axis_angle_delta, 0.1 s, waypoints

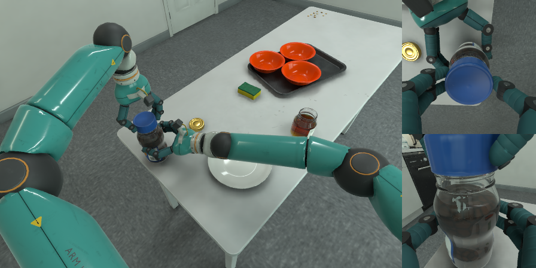R 602 382 86, 31 93 -21, 95 -31 0, 68, tips 0 -45 145, 12 42 147, -12 40 147. L 603 387 169, 0 1 -100, -70 71 0, 56, tips 0 38 145, 12 -35 146, -12 -36 146. Camera 178 176 611, 64 8 -77, 3 -100 -9

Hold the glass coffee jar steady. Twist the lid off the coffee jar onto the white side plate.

right position: 0.1 -0.1 0.0; rotation: 0.36 -0.91 -0.21 0.5; gripper: 5.4; thumb: 0.0 1.8 -0.3; index: 0.0 -1.6 -0.2; middle: 0.0 -1.6 -0.3
left position: 0.0 0.0 0.1; rotation: -0.13 0.06 -0.99 0.4; gripper: 4.1; thumb: 0.0 -3.4 -1.1; index: 0.0 2.7 -0.7; middle: 0.0 2.7 -0.6
